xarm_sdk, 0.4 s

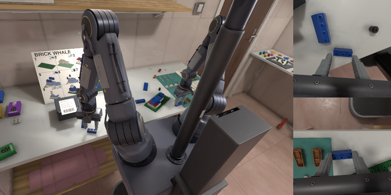R 329 -314 831, 0 0 -100, -9 100 0, 45. L 316 276 848, 0 0 -100, -50 -87 0, 45. Base. Camera -280 375 1551, 64 -44 -63, -47 -87 13
right.set_servo_cartesian([329.5, -313.5, 831.1, -180.0, 0.2, -175.1])
right.set_gripper_position(344)
left.set_servo_cartesian([316.2, 276.0, 847.6, -180.0, 0.0, -29.8])
left.set_gripper_position(344)
base.move(0.0, 0.0, 0.0)

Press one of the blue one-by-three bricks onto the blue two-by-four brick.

right.set_servo_cartesian([328.9, -313.5, 829.6, -180.0, 0.1, -174.6])
right.set_gripper_position(213)
left.set_servo_cartesian([316.3, 275.9, 847.5, -180.0, 0.0, -29.8])
base.move(0.1, -0.2, 0.0)
